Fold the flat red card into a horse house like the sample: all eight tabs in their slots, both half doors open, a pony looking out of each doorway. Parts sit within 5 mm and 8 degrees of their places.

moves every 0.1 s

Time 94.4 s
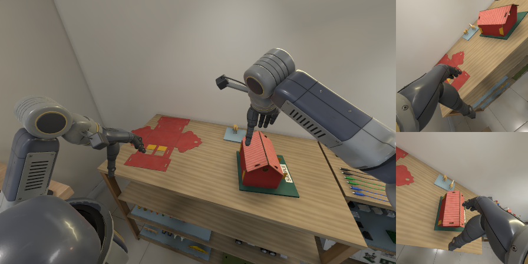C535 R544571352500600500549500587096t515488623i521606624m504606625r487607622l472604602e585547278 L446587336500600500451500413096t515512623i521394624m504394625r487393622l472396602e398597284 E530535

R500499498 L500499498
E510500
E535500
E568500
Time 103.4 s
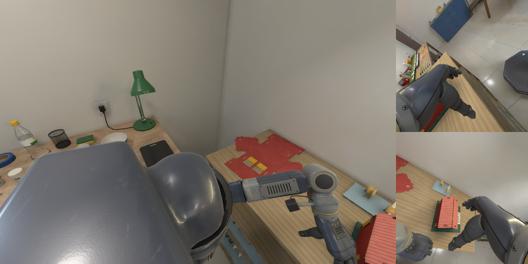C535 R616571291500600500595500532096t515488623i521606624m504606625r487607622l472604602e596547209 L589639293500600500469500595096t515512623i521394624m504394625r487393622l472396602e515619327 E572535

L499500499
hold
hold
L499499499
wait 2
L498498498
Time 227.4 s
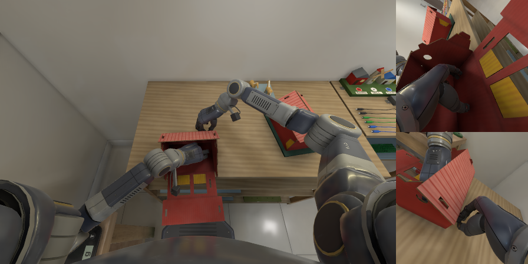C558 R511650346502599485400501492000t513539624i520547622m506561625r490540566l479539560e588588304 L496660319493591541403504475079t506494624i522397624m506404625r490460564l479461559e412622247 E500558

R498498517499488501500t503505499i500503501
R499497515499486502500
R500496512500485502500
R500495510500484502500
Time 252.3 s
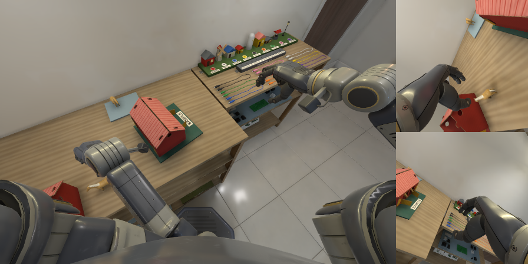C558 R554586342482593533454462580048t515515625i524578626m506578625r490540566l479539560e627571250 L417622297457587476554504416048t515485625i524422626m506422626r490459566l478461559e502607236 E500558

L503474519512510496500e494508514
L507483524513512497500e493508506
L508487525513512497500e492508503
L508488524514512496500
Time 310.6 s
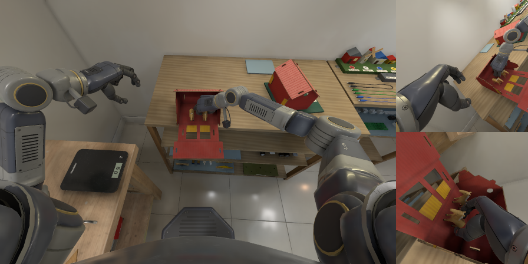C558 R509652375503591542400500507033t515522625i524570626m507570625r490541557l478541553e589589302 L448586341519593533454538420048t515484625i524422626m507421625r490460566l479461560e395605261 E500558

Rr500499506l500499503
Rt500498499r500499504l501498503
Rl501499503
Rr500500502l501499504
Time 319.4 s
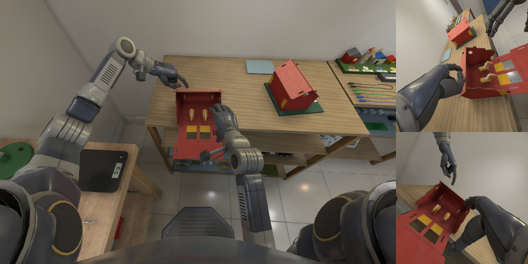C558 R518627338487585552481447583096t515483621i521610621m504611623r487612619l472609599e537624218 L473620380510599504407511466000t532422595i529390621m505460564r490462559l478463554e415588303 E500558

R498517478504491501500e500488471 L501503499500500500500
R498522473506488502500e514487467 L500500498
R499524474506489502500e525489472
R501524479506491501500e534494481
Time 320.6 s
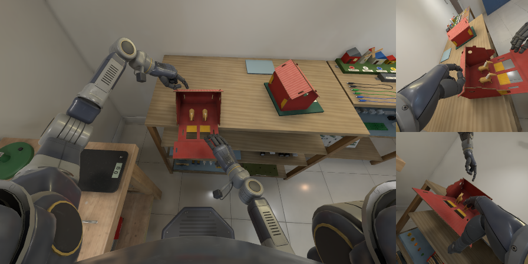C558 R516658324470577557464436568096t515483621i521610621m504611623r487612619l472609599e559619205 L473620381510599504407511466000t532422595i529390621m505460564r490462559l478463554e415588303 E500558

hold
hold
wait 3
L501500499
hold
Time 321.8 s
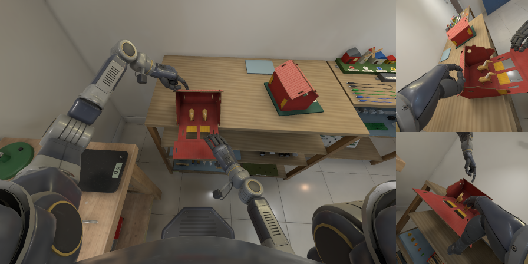C558 R516658324470577557464436568096t515481619i521613620m504613621r487614617l472611597e558619205 L473623381510599504407511466000t532422595i529390621m505460564r490462559l478463554e415589303 E500558

R501500500 L500508499e500500500
R501502503 L500507499
R500503506 L500507499
R500502508
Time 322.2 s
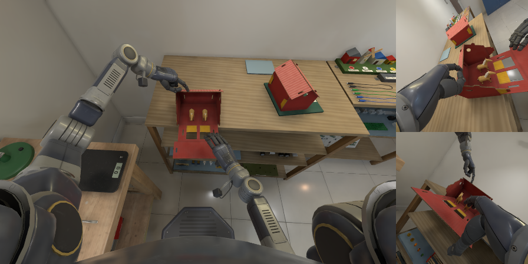C558 R516659326470577557464436568096t515480619i521613619m504614621r487615617l472612597e558620207 L473625381511599505407512466000t532422595i529389621m505460564r490462559l478463554e415590303 E500558

R500500509
R500494508500500499500 L501505499
R501489506 Li500503502
R501483504499502499500
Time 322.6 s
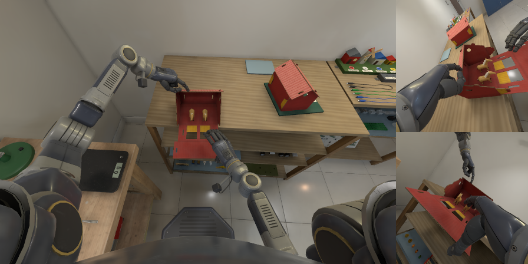C558 R516657330471577557464436568096t515480619i521613619m504614621r487615617l472612597e561622210 L473626381512599505407513466000t532422595i529388620m505460564r490462559l478463554e415591302 E500558

R500480503497503499500 Li500504502
R499477505497503499500 Li500503501
R499476508495504498500
R498476510494505498500 Li500503501
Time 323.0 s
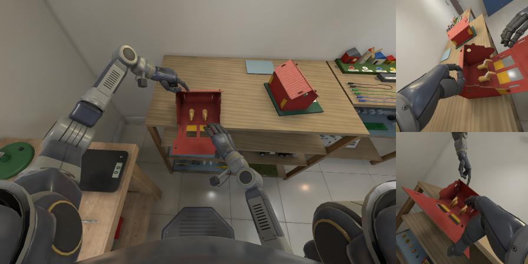C558 R515647332475581554466441573096t515479618i521613619m504614621r487615617l472612597e553622211 L473625381512599505407513466000t532422595i529389621m505460564r490462559l478463554e415591303 E500558

R499475512493506497500 Li500504502
R497472518492507497500 Li500505502
R497469524491509497500
R498472526490510497500
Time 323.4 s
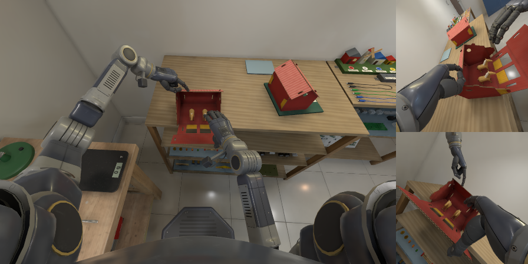C558 R514635340484588545472452583096t515479618i521613619m504614621r487615617l472612597e545627223 L474625381512599505407513466000t532422595i529389621m505460564r490462559l478463554e415591303 E500558

R499478525491509498500
R499484523492508498500t500502501 Li500505502
R498485527492509498500e543494582 Li500506502
R494484535491510499500e526483588
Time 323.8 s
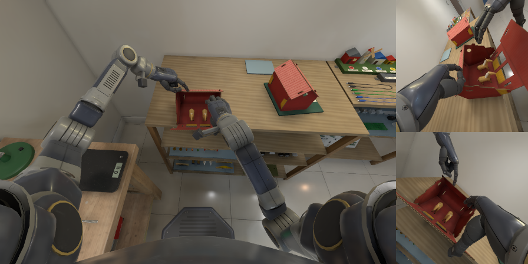C558 R515627350495594535482465592096t514478618i521613619m504614621r487615617l472612597e564629256 L473625381512599505407513466000t532422595i529389621m505460564r490462559l478463554e415591303 E500558

R491484539491509500500t501503501
R493489537491508500500t502503501
R495494530491506500500t502503501
R497497522490505500500
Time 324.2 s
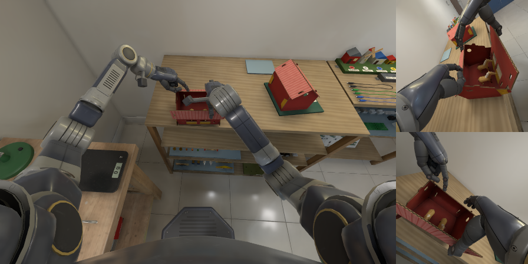C558 R513622365499598521494479598096t515480618i521613619m504614621r487615617l472612597e566618284 L474625381513599505407514466000t532422595i530389621m505460564r490462559l478463554e415591302 E500558

R498500514488505500500 Li499506502
R499504505488504500500 Li499506502
R500507500490502500500
R500508499495501500500t501500500
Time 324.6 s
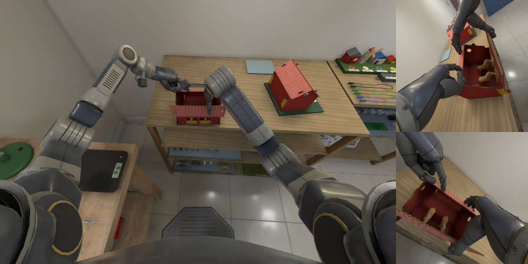C558 R512623368500600504500496600096t515481619i521613619m504614621r487615617l472612597e563612293 L474625381513599505407513466000t532422595i529389621m505460564r490462559l478463554e415591302 E500558

R500508499
R500509500 Li499507502
R501509500t501500500
hold
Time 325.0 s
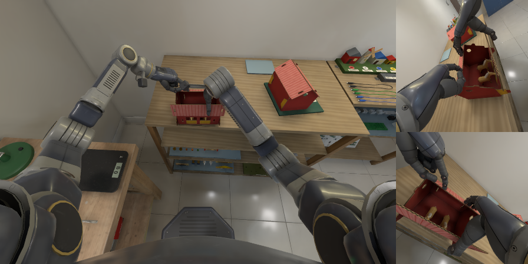C558 R512625368500600504500496600096t516481619i521614619m504616620r487615617l472612597e562613293 L474625381512599505407513466000t532422595i528390621m505460564r490462559l478463554e415591302 E500558

R501506499i500501500r500498501l500498501
Rt499506502i500498501m500497501r500495503l500496503 Li500507503
Ri500497501
Rr500499500
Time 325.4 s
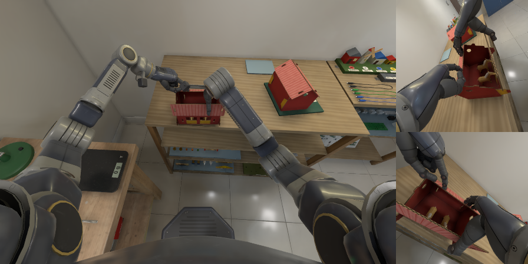C558 R512625369500600504500496600096t516483619i521614619m504615620r487613619l472609599e563613293 L474625381512599505407513466000t532422595i528389621m505460564r490462559l478463554e415591302 E500558

Rt499503501i500497501m500497501r500498501 Li500508503
hold
Le507503502
Rt501500500m500497501r500497501 Le514511501
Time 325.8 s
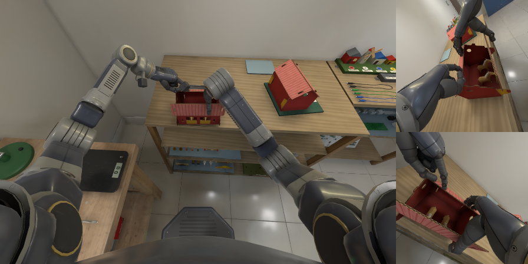C558 R512626369500600504500496600096t515486620i521614619m504615620r487613619l472608600e563613292 L474625381512599505407513466000t532422595i529390621m505460564r490462559l478463554e416592302 E500558

Li500508502e519515500
Le521515501
Rr500498501 Le521513501
Ri499497501 L500505498e522512501
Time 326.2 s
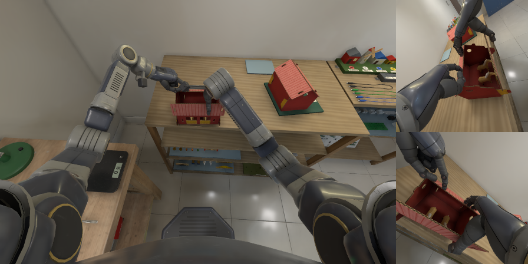C558 R512626369500600505500495600096t516485620i521614619m504615620r487613619l472608600e563613292 L474625381513599505407513466000t532422595i529390621m505460564r490462559l478463554e424598301 E500558

Le523510501
Le523509501
Le523507502
Le523505502
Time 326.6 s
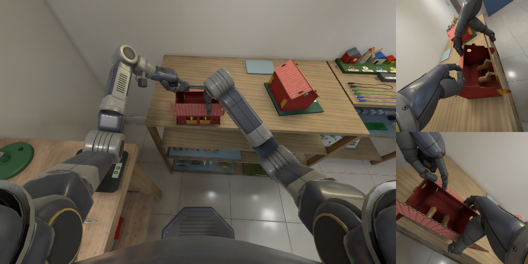C558 R512626369500600505500495600096t516485620i521614619m504615620r487613619l472608600e563613292 L474625381512599505407513466000t532422595i529390621m505460564r490462559l478463554e433603301 E500558

Rm499497501 Le523504502
Le523503502
Le523502502
Le523500503
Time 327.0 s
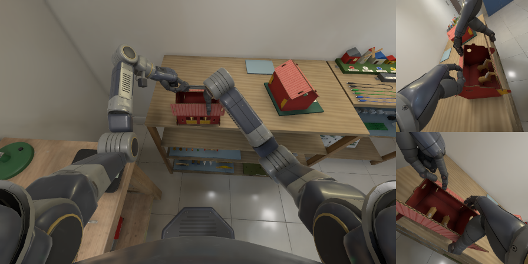C558 R512626369500600505500495600096t516485620i521614619m504615620r487613619l472608600e563613292 L474625381512599505407513466000t532422595i529390621m505460564r490462559l478463554e443604302 E500558

Li500507503e523498503
Le523497503
Le523496503
Ri500497502 Li499508503e523494503
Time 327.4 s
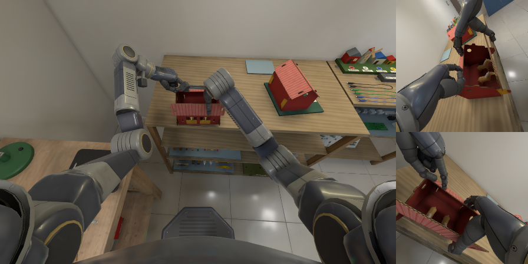C558 R512626369500600505500495600096t516485620i521614619m504615620r487613619l472608600e563613292 L473625381512599505407513466000t532422595i529390622m505460564r490462559l478463554e453603303 E500558

Rm500496502r500499500 Le522493503
Li499507502e520493503
L500500498
Ri500497501m500497501 L500493498
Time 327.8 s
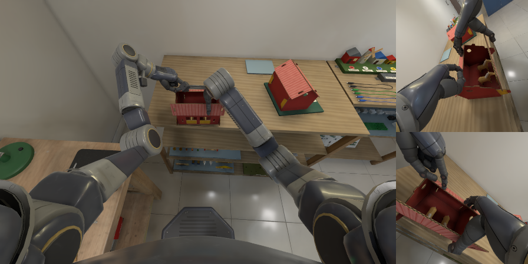C558 R512625369500600505500495600096t516485620i521614620m504614621r487613618l472608600e562613292 L473624381512599505407512466000t532422595i528392622m505460564r490462559l478463554e460601304 E500558

L496487497
Rt500499500r500500499 L491482494500499501500i500502501
L477483487501496498500i501495499
Rr500501500 L463489478502494496500i501494498
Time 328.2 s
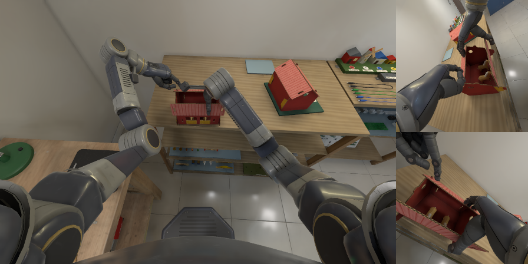C558 R512625368500600505500495600096t516484620i521613619m504614620r487613617l472608600e562613292 L466618377513599506408514462000t532422595i529393623m505460564r490462559l478463554e459601303 E500558

Rt499499500i500498501r500501500 L457496471502491494500
Ri500499501m500498501 L459500467503489494500i500498499
Rt500498499i500499500m500499501r500499500 L472507461504488494500
Ri500499500 L488514457504486493500
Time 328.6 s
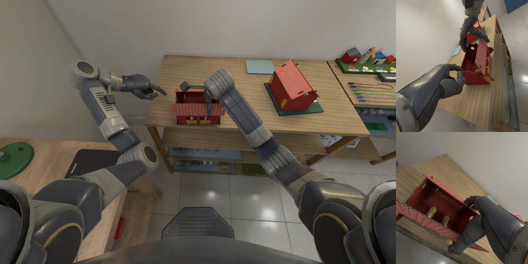C558 R512626368500600504500496600096t515482619i521614619m504615620r487614618l472608600e563613292 L452619361520597515418525448000t532422595i529390622m505460564r490462559l478463554e457612294 E500558

Rt500498499i500500499r501500500 L500520455504484493500e515535446
Rt501500500i500499501r500501500 L506522455505484494500
Rt500504502i500497502m500497501 L507521460504485495500
Rr500499500 L507518467503487496500
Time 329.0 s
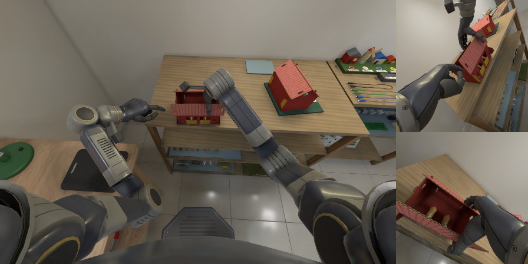C558 R512626368500600504500496600096t516482620i521615619m504616620r487615617l472608600e562613292 L454628344524593527435536433000t532422595i529390622m505460564r490462559l478463554e460627266 E500558

Rm499496501 L508516471503489496500
Rt500502500 L512516476504489497500
L516516481504488497500
Rt500498499i500498500m500498501r500501500 L521516484504487497500e450484433
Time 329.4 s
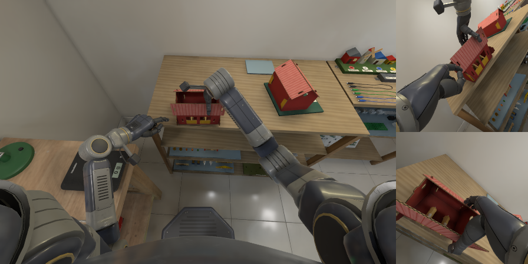C558 R512626369500600504500496600096t516484620i521614619m504615620r488614617l472608600e563613292 L460635335522591536450542424000t532422595i529390622m505460564r490462559l478463554e444629231 E500558

Ri500499500 L529517488505485497500e464482450
Rt500499500i500497501m500497501 L535518493505484498500e481486467
Rt501502501i500496502r500499500 L535515497505486498500e499492482
L533511499505488498500
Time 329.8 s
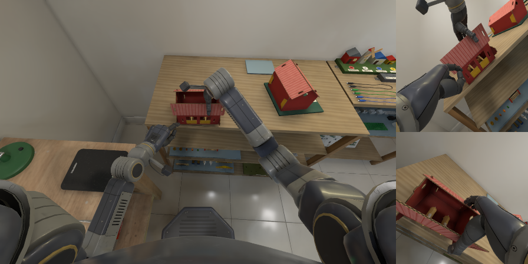C558 R512626369500600504500496600096t516483620i521614619m504615620r488614617l472608600e563613293 L474642333516587546469549418000t532422595i529390622m505460564r490462559l478463554e435623215 E500558

L532511499504489499500
Rm500496501 L530510499503490499500
L529510499503490499500
Rt500501500 L528511499503490499500
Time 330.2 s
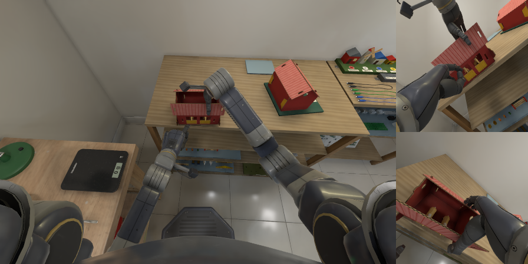C558 R512626369500600504500496600096t516483620i521614619m504615620r488614617l472608600e563613292 L486647333509585552483553417000t532422595i529390622m505460564r490462559l478463554e447623212 E500558

Rr500501500 L527510499504490499500
L527509501503491499500e542493495
Rm499496502 L527509503503491499500e530497503
Rr500499500 L525509504503491499500e511504512
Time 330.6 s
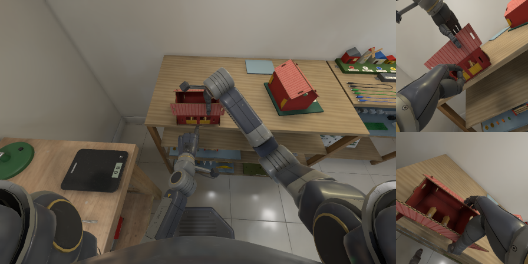C558 R512626369500600505500495600096t516484620i521614619m504615620r488615617l472608600e562613293 L497651334502583556496556417000t532422595i529390622m505460564r490462559l478463554e463620211 E500558

L520507514503494499500e493514527
L512506523502497500500
L505505517
Rt499500500r500501500 L502502506
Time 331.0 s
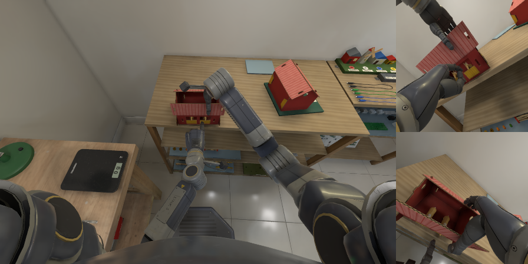C558 R512626369500600505500495600096t516484620i521613620m504614620r488614617l472608600e562613292 L502654341500581558500558419000t532422595i529390622m505460564r490462559l478463554e461626222 E500558

Rm500497501
hold
Rr500499500
L499501506
